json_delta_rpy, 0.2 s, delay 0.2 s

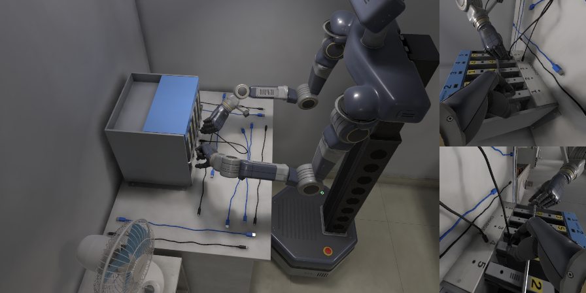R 591 -60 122, 81 3 -58, -2 100 1, 0, tips 16 38 124, 16 59 126, 6 45 63, -10 43 56, -22 42 51. L 582 141 146, 72 -3 -69, -1 100 -5, 9, tips 15 -30 124, 15 -64 126, 7 -44 74, -10 -40 66, -21 -39 60. Base. Camera 384 950 1234, 9 -63 -77, -99 -11 -2

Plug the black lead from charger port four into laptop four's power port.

{"right": {"position": {"x": -5.0, "y": 0.2, "z": 0.0}, "grip": 0.01, "thumb": {"thumb_x": -0.3, "thumb_y": -5.7, "thumb_z": 2.7}, "index": {"index_x": -1.4, "index_y": 6.1, "index_z": 2.8}}}
